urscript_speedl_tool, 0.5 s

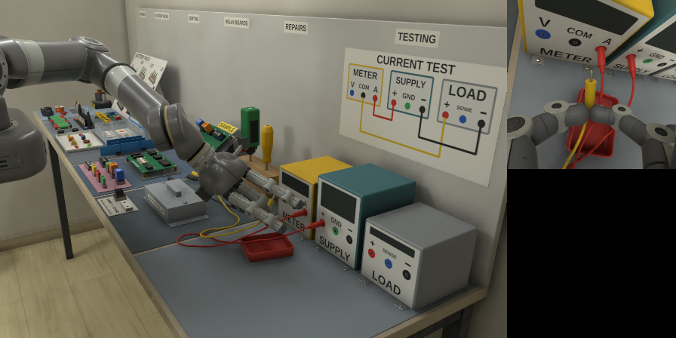R 26 441 899, 70 71 1, 42 -39 -82, 0, tips 0 -14 158, 30 111 168, 0 7 160, -30 110 168. Base. Camera 509, 0 35 94, 100 0 0

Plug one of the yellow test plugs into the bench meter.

speedl(in_tool([0.021, -0.021, 0.052, -0.09, 0.02, -0.05]), a=5)
rq_move(254)
set_thumb([0.000, 0.005, -0.003])
set_index([0.000, -0.010, 0.004])
set_middle([0.000, -0.008, -0.007])
set_ring([0.000, -0.007, 0.004])
set_base([0.000, 0.000, 0.000])
